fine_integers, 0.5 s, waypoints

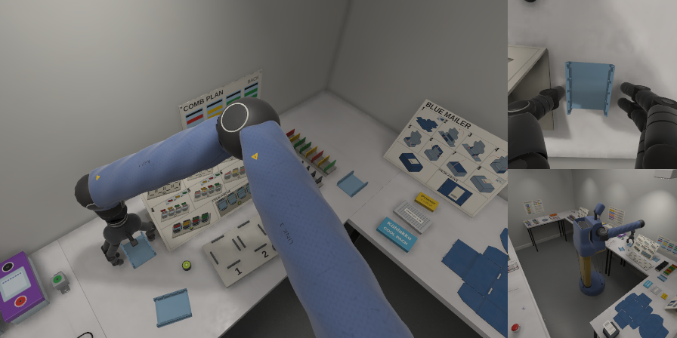R 827 24 40, -1 0 -100, -20 98 0, 95, tips 0 -60 177, 15 58 178, -15 58 178. Base. Camera 268 -80 1001, 55 -34 -77, -47 -88 5
82739,2421,3970,3135,-31171,14,9539,0,-5977,17677,1517,5812,17796,-1517,5812,17796,0,0,0

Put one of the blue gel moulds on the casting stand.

82735,2447,3177,3136,-31213,3,9620,0,-6012,17675,1517,5897,17793,-1517,5898,17793,4,5,-1
